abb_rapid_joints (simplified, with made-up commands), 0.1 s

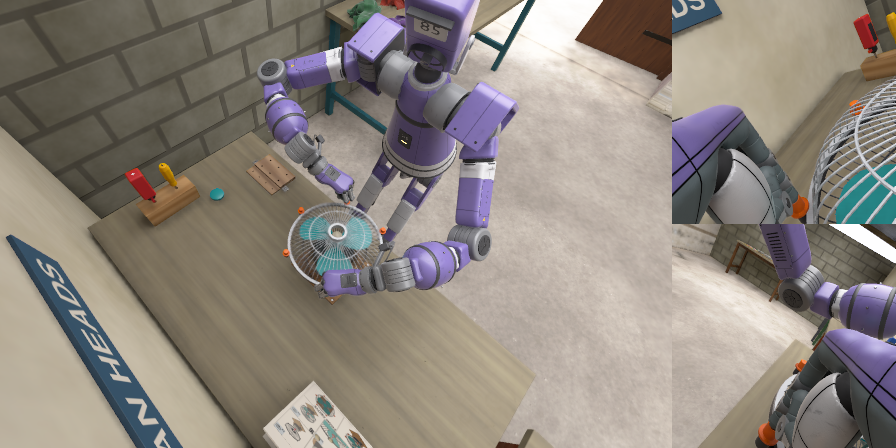R joints 83 48 -82 118 113 -48 -47, 314 1 204, -15 28 -95, -17 94 30, 0, tips 21 44 80, 18 46 124, 6 43 74, -10 40 67. L joints 52 36 -22 92 69 -61 -20, 573 163 204, 18 -28 -94, -73 60 -32, 0, tips 21 -44 81, 18 -47 124, 6 -44 75, -10 -40 66. Torso joints 492. Base. Camera 806 340 1040, -41 -30 -86, -70 71 8
T_ROB_R: MoveAbsJ [83.3,48.3,-82.2,118.2,112.5,-47.9,-47.3], v10, fine, tool0;
T_ROB_R: g_MoveTo 0.0;
T_ROB_R: Set_thumb [20.8,44.1,80.4];
T_ROB_R: Set_index [17.7,45.6,123.7];
T_ROB_R: Set_middle [6.2,43.4,74.1];
T_ROB_R: Set_ring [-10.3,39.8,66.5];
T_ROB_L: MoveAbsJ [52.3,36.2,-22.1,91.7,69.3,-60.6,-20.0], v10, fine, tool0;
T_ROB_L: g_MoveTo 0.0;
T_ROB_L: Set_thumb [20.8,-44.3,80.7];
T_ROB_L: Set_index [17.5,-47.5,124.4];
T_ROB_L: Set_middle [5.8,-43.8,74.9];
T_ROB_L: Set_ring [-9.6,-40.5,66.4];
Set_torso [492.3];
Set_base [0.0,0.0,0.0];

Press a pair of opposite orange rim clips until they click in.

T_ROB_R: MoveAbsJ [82.9,48.0,-82.7,117.6,111.7,-47.9,-47.6], v80, fine, tool0;
T_ROB_R: Set_thumb [20.6,43.9,80.7];
T_ROB_R: Set_index [17.5,47.5,124.3];
T_ROB_R: Set_middle [6.1,43.4,74.8];
T_ROB_R: Set_ring [-10.3,39.8,66.4];
T_ROB_L: MoveAbsJ [52.1,35.7,-22.8,90.4,68.9,-60.6,-20.8], v150, fine, tool0;
T_ROB_L: Set_thumb [21.2,-44.1,80.5];
T_ROB_L: Set_index [17.0,-49.0,125.3];
T_ROB_L: Set_middle [5.8,-43.8,74.8];
T_ROB_L: Set_ring [-9.8,-39.8,67.1];
Set_torso [490.8];
